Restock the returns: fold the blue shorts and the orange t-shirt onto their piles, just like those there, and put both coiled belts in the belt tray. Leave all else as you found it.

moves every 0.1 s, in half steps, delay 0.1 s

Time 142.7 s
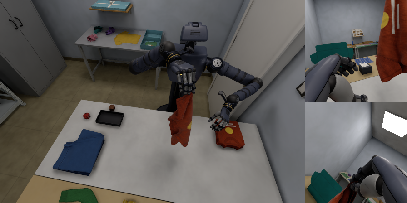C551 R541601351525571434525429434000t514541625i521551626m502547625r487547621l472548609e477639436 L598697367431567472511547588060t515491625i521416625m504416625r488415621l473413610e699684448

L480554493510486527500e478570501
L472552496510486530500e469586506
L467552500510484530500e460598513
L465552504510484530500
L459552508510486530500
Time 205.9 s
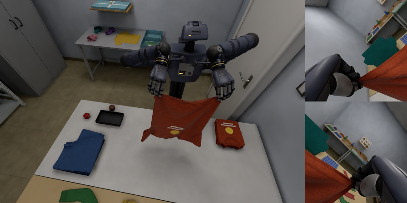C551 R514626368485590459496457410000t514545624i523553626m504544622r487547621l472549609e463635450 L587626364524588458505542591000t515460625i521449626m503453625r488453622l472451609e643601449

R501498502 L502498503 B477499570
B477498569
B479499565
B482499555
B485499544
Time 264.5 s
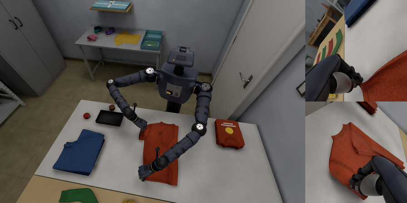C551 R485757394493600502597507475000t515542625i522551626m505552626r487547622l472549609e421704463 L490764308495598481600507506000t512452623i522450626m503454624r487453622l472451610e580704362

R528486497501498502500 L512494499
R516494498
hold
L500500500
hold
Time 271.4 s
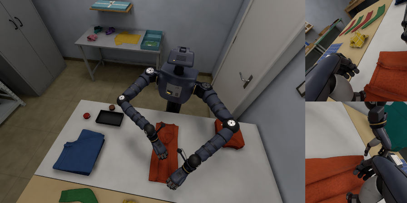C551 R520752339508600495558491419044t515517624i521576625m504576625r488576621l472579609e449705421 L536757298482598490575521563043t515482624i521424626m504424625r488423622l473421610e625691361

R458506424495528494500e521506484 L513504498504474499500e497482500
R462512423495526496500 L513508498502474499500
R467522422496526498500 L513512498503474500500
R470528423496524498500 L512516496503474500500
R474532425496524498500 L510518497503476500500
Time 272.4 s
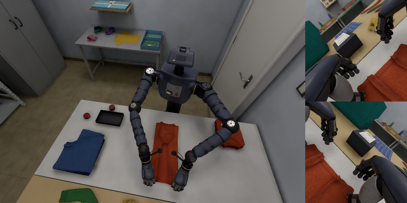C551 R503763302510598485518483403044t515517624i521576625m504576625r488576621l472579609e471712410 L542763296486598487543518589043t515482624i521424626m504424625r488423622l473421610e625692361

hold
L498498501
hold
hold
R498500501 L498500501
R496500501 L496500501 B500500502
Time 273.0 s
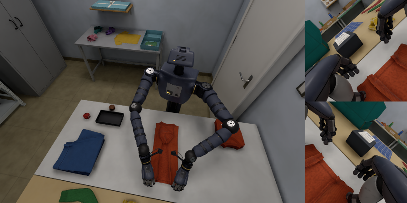C551 R503763302510598484518483403044t515517624i521576625m504576625r488576621l472579609e472712409 L542763296486598487543518589043t515482624i521424626m504424625r488423622l473421610e625692361

R492500503500502500500 L493500500 B500500505
R492500503 L493500500500502500500 B500500508
R490500503500502500500 L490500503 B500500511
R484498505500502500500 L484500502500502500500 B500500513
R478500507500504500500e478492507 L477500502500504500500e480494493 B500500515
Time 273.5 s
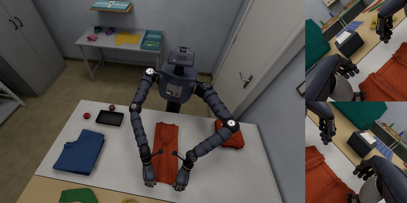C551 R506763301510598484519483403044t515517624i521576625m504576625r488576621l472579609e472712408 L544763296486598487541518589043t515482624i521424626m504424625r488423622l473421610e626692362

R470500510500506500500 L470500503500506500500 B500500517
R464498512500506500500 L464498502500506500500 B500500518
R460498513500506500500 L460498503500506500500 B500500520
R457500512500506500500 L455500504500506500500 B500500521
R454500515500508500500 L452500503500508500500 B500500522
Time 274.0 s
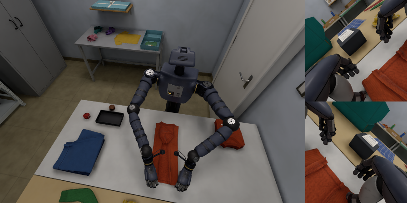C551 R508763300510598484520482404044t515517624i521576625m504576625r488576621l472579609e469711405 L547763296487598487540518590043t515482624i521424626m504424625r488423622l473421610e627692365

R451500514500508500500 L448500504500508500500 B500500522
R448500517500508500500 L446500505500508500500e458498491 B500500523
R445500516500508500500 L445500506500508500500 B500500523
R445500516500508500500 L444498505500510500500 B500500523
R446500515500510500500 L444498505500510500500 B500500523
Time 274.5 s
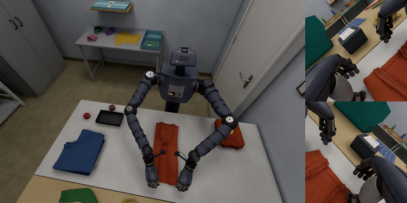C551 R510763300511598484521482404044t515517624i521576625m504576625r488576621l472579609e464711402 L548763296487598487540517590043t515482624i521424626m504424625r488423622l473421610e626692368

R446500515502510499500e463492518 L445500504500508500500 B500500522
R446500515503508500500 L445500504500508500500 B500500521
R446498515501508502500 L445500504498508501500 B500500519
R449498516500508500500 L448500504498508501500 B500500518
R452500516500508500500 L452500503500508500500e462502496 B500500516
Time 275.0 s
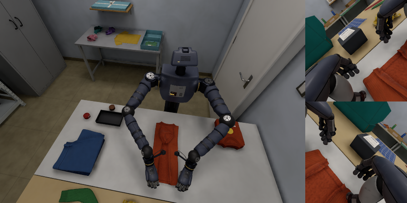C551 R509763300510598485521483404044t515517624i521576625m504576625r488576621l472579609e460710400 L548763296487598487540518590043t515482624i521424626m504424625r488423622l473421610e624694372

R458500514500506500500 L455498504500508500500e464500495 B500500514
R461500512500506500500 L460498503500506500500e466502495 B500500511
R464500509500506500500 L464500502500504500500e470502497 B500500509
R470502510500504500500 L471500502500504500500 B500500507
R479500508500504500500 L477500502500504500500 B500500505
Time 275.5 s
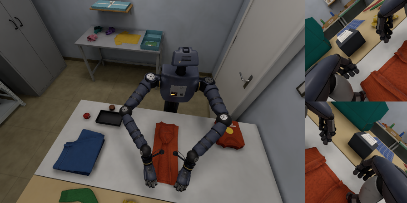C551 R506763301510598484519483403044t515517624i521576625m504576625r488576621l472579609e456710400 L545763296487598487541517590043t515482624i521424626m504424625r488423622l473421610e620694374

R482500506 L484500502
R486500505500502500500 L486498501500502500500
R488500504 L488498501500502500500
R491500502 L491500502
hold
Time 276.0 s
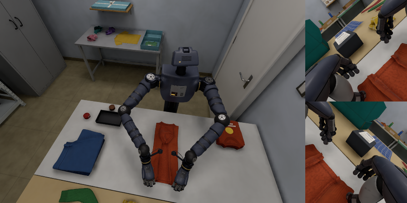C551 R503763302510598484518482403044t515517624i521576625m504576625r488576621l472579609e453710401 L542763297486598488543517589043t515482624i521424626m504424625r488423622l473421610e617695374

hold
hold
R502510496510502503500 L498510494508502494500
R505522494518504504500 L496522488514504489500
R505528494519504506500 L493528488517504490500
R502528493518504507500 L496530491516502491500
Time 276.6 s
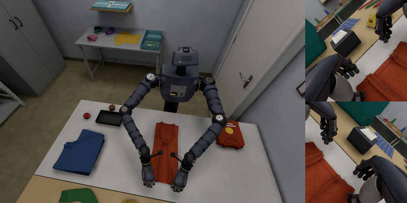C551 R503765301508599491516489402044t515517624i521576625m504576625r488576621l472579609e456710399 L541765296490599493544510589043t515482624i521424626m504424625r488423622l473421610e612698374

R502526496515502504500 L498528497512502493500
R502526499511500502500 L499524498509500496500
R500516500 L499514498
L500506500
R500502500t500500501
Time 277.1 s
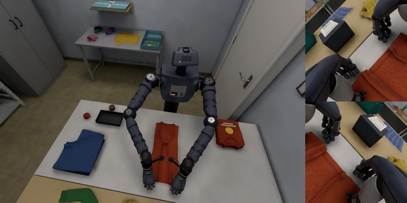C551 R504772301505600503515502401044t515517624i521576625m504576625r488576621l472579609e463711395 L541772295496600504546498589044t515483624i521424626m504424625r488423622l473421610e602705375

hold
hold
hold
Rt500505500i500495500m500495500r500495500l500495500 Lt500494500i500506500m500505500r500506500l500503500
R501504502 L501504502
R500504503t500505500m500495500l500495500 Lt500494500i500506500m500505500
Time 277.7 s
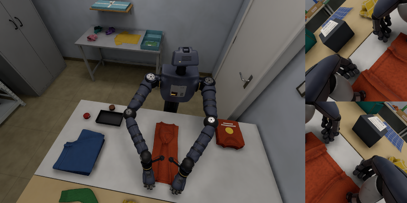C551 R504772301505600503515502401040t515519625i521574625m504574625r488574621l472576609e463711395 L541772295496600504545498589039t515481624i521427626m504426625r488426622l473423610e603705375

Rt500505500i500496500m500495500r500496500l500495500 Lt500495500i500506500m500505500r500506500l500503500
R498504501t500505500i500496500m500495500r500496500l500495500 L500504500t500495500i500506500m500505500r500506500
Rt500505499i500496500m500495500r500496500l501495500 L501504502t500495500i500506500m500505500r500506500l500503500
R498504501t500506499i500496500m500495500r500496500l501495500 Lt501495500i500506500m500505500r500506500l500503500
R500504503t500506500i500496500m500495500r500496500l500495500 L501504502t501495500i500506500m500505500r500506500l500503500
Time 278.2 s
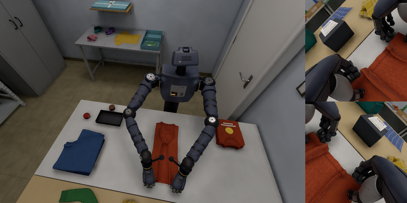C551 R504772302505600503515502401027t515525624i521568625m504566625r488568621l472569609e463711396 L541772296496600504545498589025t514475625i521436626m504434625r488435622l473427610e604704375

Rt500504500i500496500m500495500r500496500l500495500 Lt500494500i500506500m500505500r500506500l500504500
Rt500504500i500496500m500495500r500496500l500495500 Lt500494500i500506500m500505500r500506500l500505500
R498504501t500505500i500496500m500495500r500496500l500495500 L503504500t500494500i500507500m500505500r500506500l500505500
Rt500505500i500496500m500495500r500496500l500495500 Lt500493500i500507500m500505500r500506500l500506500
R500504503t500505500i500495500m500495500r500496500l500495500 L501504502t500493499i500507499m500505500r500506499l500506499
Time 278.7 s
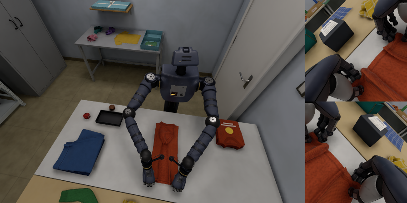C551 R504772302505600502515502401015t515530625i521562625m504559625r488562621l472561609e462711396 L541772296496600504546498589011t515469625i521445626m504441625r488444622l472433610e605704375

Rt500506500i500495500m500495500r500496500l500495500 Lt500493499i500508498m500505500r500506499l500506499
Rt500506500i500495500m500495500r500496500l500495500 L501506502t500492499m500505500r500506500l500506500
R500504500t500507500i500495500m500494500r500496500l500495500 Lt501498500m500506500
Rt500508499i500495500m500494499r500496500l500495500 Lm500506499r500503500l500505500
Rt500509499i500494500m500493499r500495500l500495500 Li499503499m500507499l500506500
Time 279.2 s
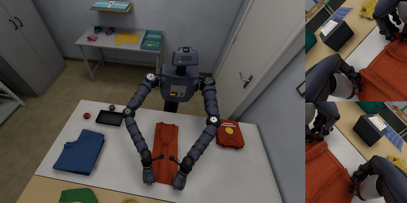C551 R504772303505600502515502401004t515535626i521555626m504552626r488556621l472553609e461711396 L542772297496600504545499589002t515466625i522449626m504448626r488452622l472442609e606703375

Rt500504499i500493499r500495500 Lt501483495i499508497m500504498l500509500
Ri500492498r500495500 Lt503471489i498515494m501506496
Rt501519494i499490496m501495497r500495500l501499500 Lt505461481i497520490m501508494
Rt503532487i498485493m501492495
R498506501t504542480i497481490m501489493
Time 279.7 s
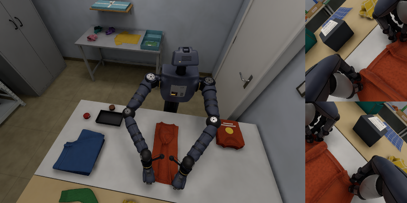C551 R504772303505600502515501401000t515535626i522551626m504550626r488548622l472549609e461711396 L542772297496600504546499589000t515463625i522450626m504449626r488453622l472451609e606703375

Ri496481491 Lt504464482
hold
hold
hold
R500484503494500499500 L501484502496500501500
R499462506489500498500 L504462505491500504500
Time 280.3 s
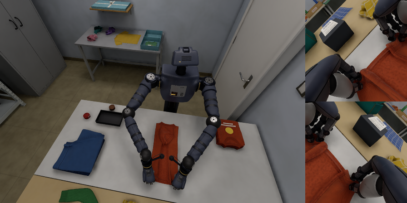C551 R504772303505600502515501401000t516539625i524552626m507551627r488547622l473549609e461711397 L542772297496600504546499589000t515463625i522449626m504449626r488453622l472451609e606703375

R498450511486500498500 L507448510486500508500
R500448517483500498500m498487493e463478520 L506448518484500509500e547446502
R501450522483500498500 L505450524485500506500
R502458523486500498500 L502458523488500507500
R501476514492500499500 L499476516494500505500
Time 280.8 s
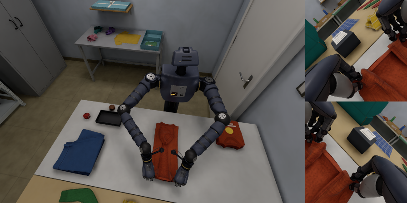C551 R504760306507599489515488402000t516539625i524552626m507551627r488547622l473549609e451707402 L543760300490599491545512588000t515462624i523449626m504449625r488453622l472451609e618691374

R501490504
hold
L502500499
hold
hold
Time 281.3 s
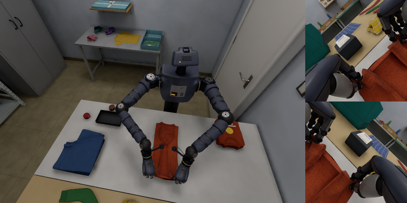C551 R504756308507599485515484402000t516539625i524552626m507551627r488547622l473549609e449706404 L542757301488599489545515588000t515462624i523449626m504449625r488453622l472451609e621689374

hold
hold
L501500502
R500500500
hold
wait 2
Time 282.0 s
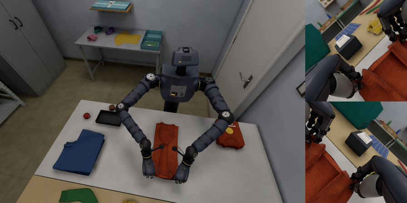C551 R504756308507599485515484402000t516539625i524552626m507551627r488547622l473549609e449706404 L543756302488599489545515588000t515462624i523449626m504449625r488453622l472451609e621688375

R500488507499498498500 L500486507498500501500
R503472518496498498500 L503470518496500501500
R506456531492498499500 L507454532492502503500
R507446542492498499500 L510446543492502503500e545462514
R510446550492496499500 L510448550492502503500e544462515
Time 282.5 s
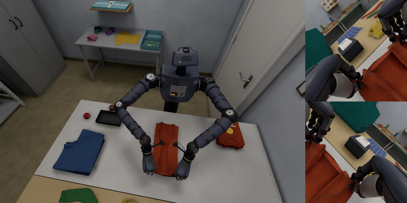C551 R505750312508598481516480403000t516539625i524552626m507551627r488547622l473549609e446705406 L544749306486598485545520587000t515462624i523449626m504449625r488453622l472451609e626685376

R511452554492496499500 L511452554494502505500e545468516
R510458557493496498500 L512458559494502505500
R510462557494498499500 L512464559495502504500
R509472548497498500500e480486523 L510474550497500502500
R506484535497498500500e486490518 L508482537498500501500
